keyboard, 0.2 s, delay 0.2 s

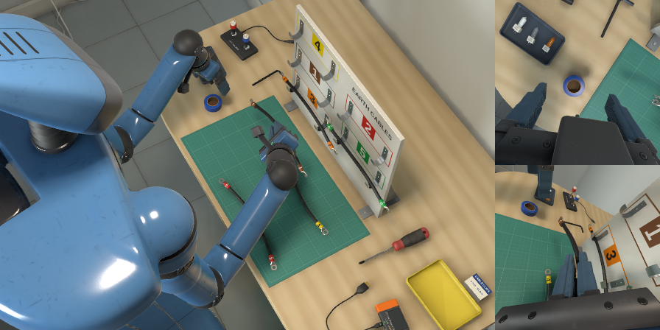R 43 1611 1044, -3 47 88, 65 -66 37, 8. L -137 1666 1243, 19 96 19, 77 -3 -64, 94. Base. Camera 2544, -2 86 50, 100 2 0

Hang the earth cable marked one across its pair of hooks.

R> d10 r26 w21 i4 l7 x8
